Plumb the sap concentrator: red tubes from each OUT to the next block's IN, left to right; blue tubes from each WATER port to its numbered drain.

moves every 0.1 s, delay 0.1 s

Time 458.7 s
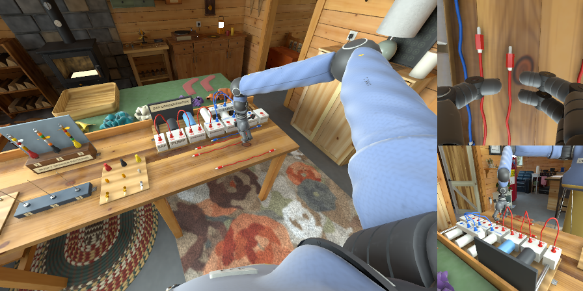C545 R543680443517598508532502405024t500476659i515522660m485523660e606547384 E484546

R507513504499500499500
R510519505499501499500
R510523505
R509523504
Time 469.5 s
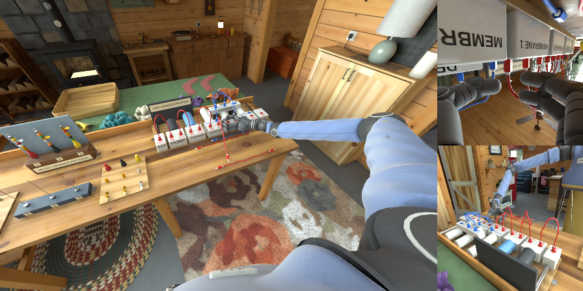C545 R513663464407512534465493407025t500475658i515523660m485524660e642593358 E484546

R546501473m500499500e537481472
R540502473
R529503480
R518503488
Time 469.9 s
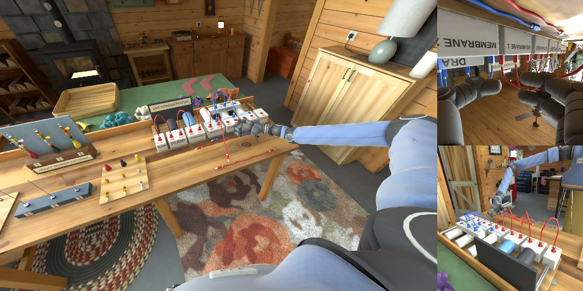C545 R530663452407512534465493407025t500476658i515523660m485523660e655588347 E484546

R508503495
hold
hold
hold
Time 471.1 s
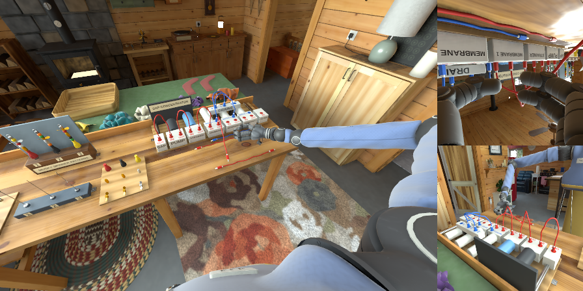C545 R529663440417529548447487416025t500476658i515523660m485523660e665580337 E484546

R485503462486520483500e507479496
R486503463485520483500
R485503465485520483500
R488504471487518485500
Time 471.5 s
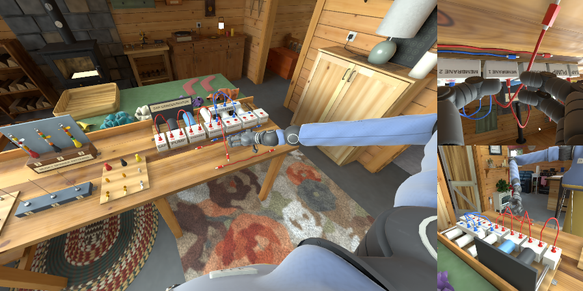C545 R524663424444557560422487439024t500476658i515523660m485523660e668573338 E484546

R491505479489515488500
R492506482490513489500
R491505482490513489500
R490506484491513489500
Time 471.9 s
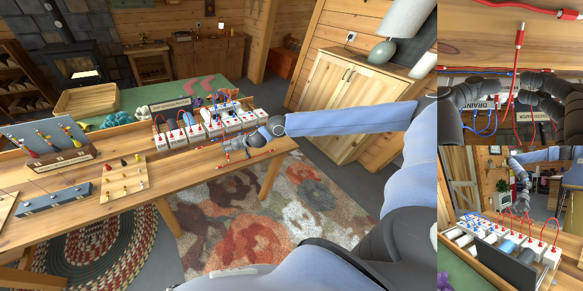C545 R520665413467573560409493459024t500476658i515523660m485523660e658571350 E484546

R490507487492512490500
R493507494494509493500
R497507500496505496500
hold
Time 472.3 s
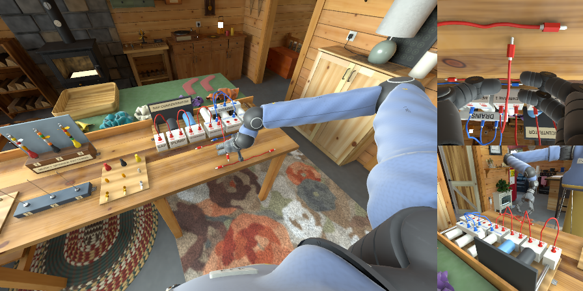C545 R517667406483581556404500472024t500476658i515523660m485523660e639567366 E484546

R501504502499501499500
R500504502499501499500
hold
hold
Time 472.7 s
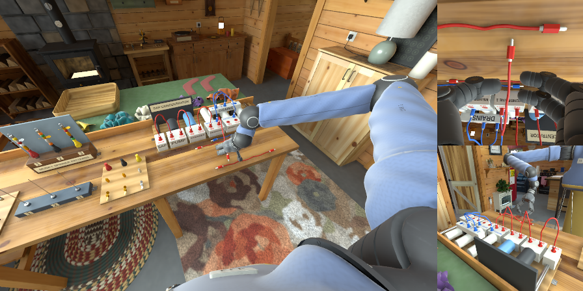C545 R516667407485582556404501473024t500476658i515523660m485523660e636567369 E484546

hold
hold
R500507502e494494505
R500514503499500500500
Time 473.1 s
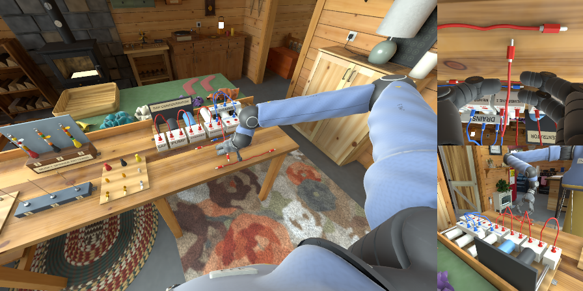C545 R516668407485582555404501473024t500476658i515523660m485523660e635567369 E484546

R499524506498501500500
R500531507498501500500
R499530508498501500500
R499526508e490504505
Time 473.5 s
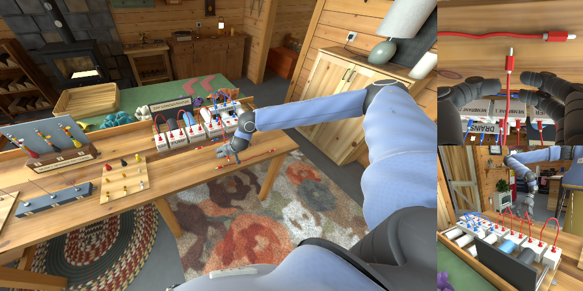C545 R516678409487583554403501474024t500476658i515523660m485523660e634571370 E484546

R499520508e493502504
R499514507t500504500i500496500m500496500
R500509505i500495500m500495500
R500506504t500504500m500495500
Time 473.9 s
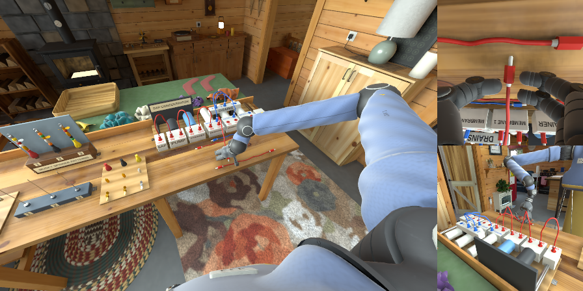C545 R515684411487584553403501475021t500478658i515521660m485521660e631574371 E484546

Rt500503500i500495500m500495500
Rt500503500i500495500m500495500
Rt500503500i500495500m500495500
Rt500503500i500495500m500495500
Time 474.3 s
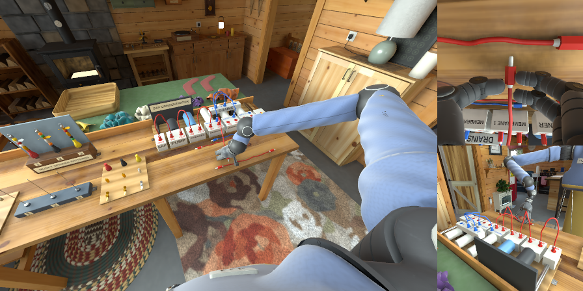C545 R515685412487584553403501475011t500481658i515516660m485515660e631575371 E484546

Rt500499500i500501500m500495500
Ri500501500m500494500
Rm500494499
Rm500494499
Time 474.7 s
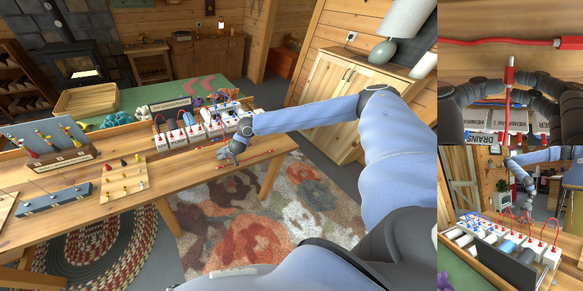C545 R515685412487584553403501475010t500480659i515515660m485510661e632575371 E484546

Rm500494499
Rt500505498i500497498m500497498
Rt500510495i500493496m500494495
Rt500512494i500491496m500493495
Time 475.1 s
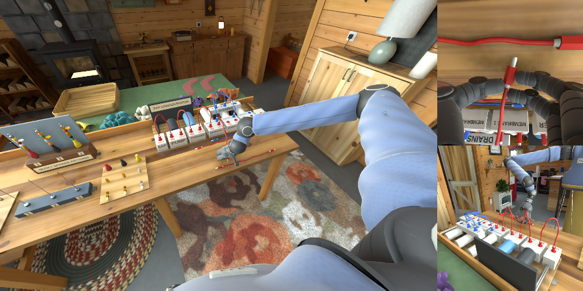C545 R515685412487584553403501475006t500481658i515515660m485506660e632575371 E484546

Rt500508496i500493497m500495497
Rt500505498i500495498m500497498
R500500502t500503499i500497499m500499499
R500496504
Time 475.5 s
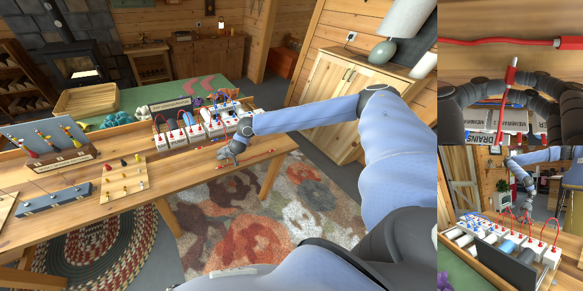C545 R515685412487584553403501475005t500483658i515515660m485506659e632575371 E484546

R502490511502498501500i500496499m500498499
R504486519505496502500
R505482530509493505500
R507479540512490507500e537491473
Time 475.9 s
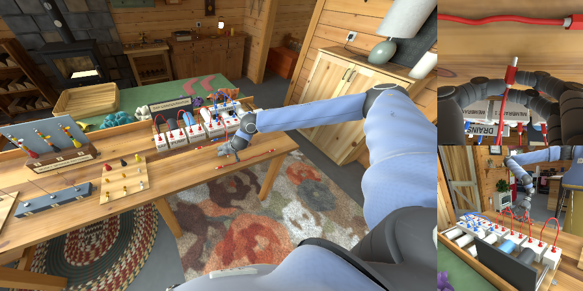C545 R516679417483581557404500471006t500483658i515515661m485506660e635573369 E484546

R509479546514488508500
R509480548515488508500
R511481550517487509500
R511480552518486509500
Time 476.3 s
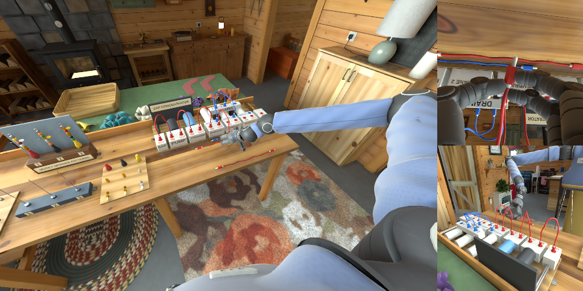C545 R518669437466566567410499456006t500483658i515515661m485506660e649573358 E484546

R512479554519486510500e518502482
R511480557519486510500e510501490
R508482556518487509500
R502488552516489508500
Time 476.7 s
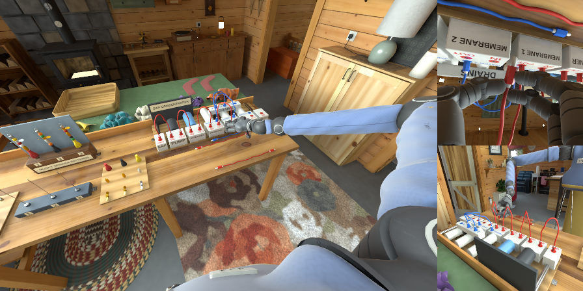C545 R522659460446543572421502439006t500483658i515515661m485506660e655575351 E484546

R496495543511492506500
R490500532507495503500
R490502522504498502500e489500510
R492503512e493497507
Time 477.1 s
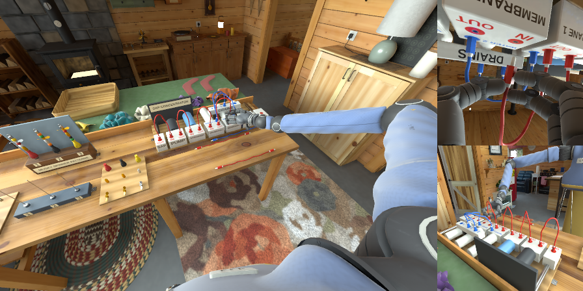C545 R520656475435529571428507431005t500483658i515515660m485506660e649580355 E484546

R496502506t500505498i500495498m500497499e498498502
Rm500496499
Rt500506497m500496498
Rt500507497i500494497m500495498
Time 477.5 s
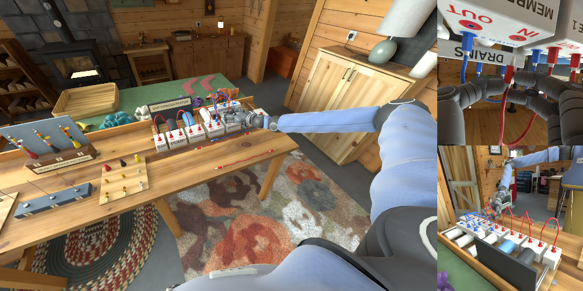C545 R518656477435528571427507431005t500483659i515514660m485506660e647580357 E484546

hold
Rt500508496i500493497m500495497
R501504503m500494497
R501504503t500509496
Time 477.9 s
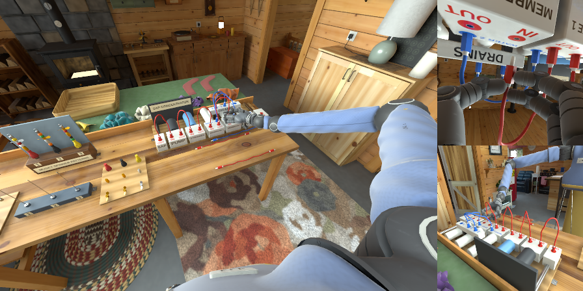C545 R518656478435528571427507432004t500483659i515514660m485506660e647581358 E484546

Rt500509495i500492496m500493496
R501503502
Rt500510495i500491496m500492496
hold
Rt500511494i500490495
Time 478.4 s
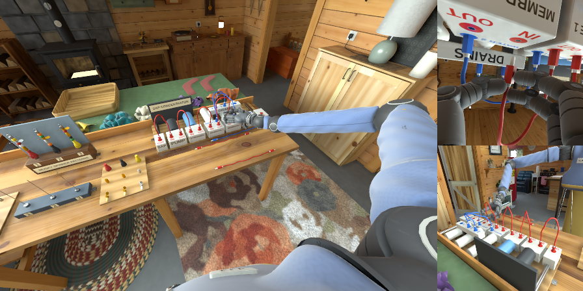C545 R518657478435528571427507432003t500484659i515514661m485505660e646581357 E484546

R501504499501500498500m500491495
R502506496502499497500t500512493i500489494
R502509496502499497500m500490495
R501511497502499498500t500513493i500488494
